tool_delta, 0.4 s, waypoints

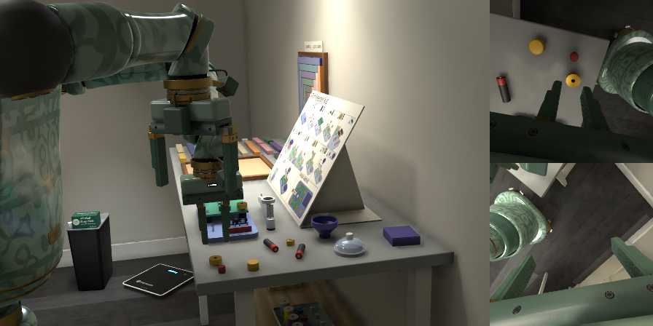R -84 197 763, 0 100 0, 89 0 -46, 110. L -75 356 948, 1 100 0, -99 1 -16, 29. Base. Camera 414, -1 22 97, 100 5 0

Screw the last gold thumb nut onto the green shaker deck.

R500500500 L501501509500500500511 B500500500
